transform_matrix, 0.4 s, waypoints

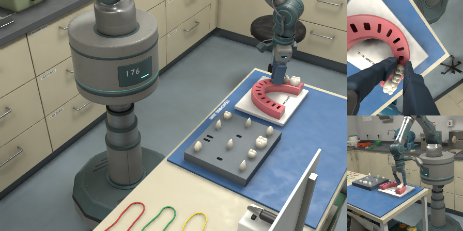R 557 322 947, -8 7 -99, -77 63 11, 21. Base. Camera 1408 -689 1767, -65 45 -61, 57 82 0
matrix: -0.630 -0.773 -0.080 0.557 -0.777 0.626 0.072 0.322 -0.005 0.108 -0.994 0.947; gripper: 0.021
base: 0.000 0.000 0.000

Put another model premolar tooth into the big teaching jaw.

matrix: -0.630 -0.773 -0.080 0.557 -0.777 0.626 0.071 0.322 -0.005 0.107 -0.994 0.947; gripper: 0.036
